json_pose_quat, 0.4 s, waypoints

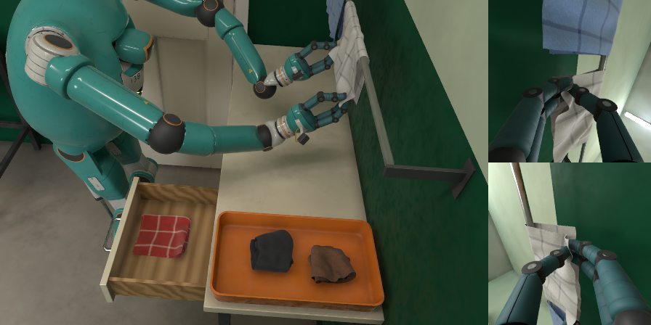R 724 -205 1124, 77 2 64, 63 3 -77, 0, tips 0 -6 147, 12 6 148, -12 5 148. L 713 11 1138, 77 3 64, -64 0 77, 0, tips 0 6 147, 12 -5 148, -12 -6 149. Base. Camera 524 -1055 1760, -3 69 -72, 100 8 4
{"right": {"position": [0.724, -0.205, 1.124], "rotation": [0.651, -0.303, 0.301, -0.628], "gripper": 0.000, "thumb": [0.000, -0.006, 0.147], "index": [0.012, 0.006, 0.148], "middle": [-0.012, 0.005, 0.148]}, "left": {"position": [0.713, 0.011, 1.138], "rotation": [0.636, 0.291, 0.306, 0.646], "gripper": 0.000, "thumb": [0.000, 0.006, 0.147], "index": [0.012, -0.005, 0.148], "middle": [-0.012, -0.006, 0.149]}, "base": [0.000, 0.000, 0.000]}

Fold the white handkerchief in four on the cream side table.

{"right": {"thumb": [0.000, 0.020, 0.132], "index": [0.012, -0.013, 0.138], "middle": [-0.012, -0.016, 0.137]}, "left": {"thumb": [0.000, -0.020, 0.131], "index": [0.012, 0.013, 0.137], "middle": [-0.012, 0.017, 0.136]}}
